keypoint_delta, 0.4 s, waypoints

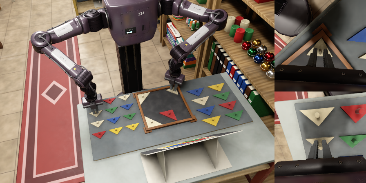R -303 1121 867, 0 100 0, 97 0 24, 11. L 170 1114 1024, 0 100 0, 86 0 -51, 16. Base. Camera 1153, -4 74 67, 100 5 0

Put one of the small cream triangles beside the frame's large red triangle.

R501493499504501502495501500 L500495500507499496493499505 B500500500
